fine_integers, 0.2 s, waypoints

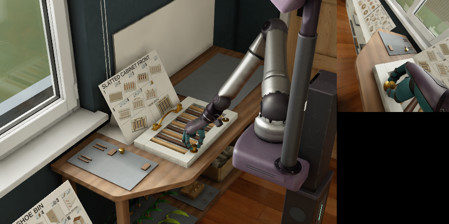R 420 -39 58, -1 1 -100, 77 64 0, 18, tips 14 27 124, 24 59 125, 6 61 125, -10 40 61, -21 39 55. Base. Camera -481 1453 1382, 47 -69 -55, -83 -56 -1
42000,-3923,5794,-13300,-28356,-45,1752,1350,2741,12439,2405,5855,12548,614,6132,12524,-981,4042,6127,-2080,3949,5501,0,0,0

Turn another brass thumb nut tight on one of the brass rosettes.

42053,-4118,5844,-21565,-22821,-19,367,1692,4106,12121,2282,5266,12363,593,5561,12314,-981,4042,5827,-2080,3949,5301,-19,4,0
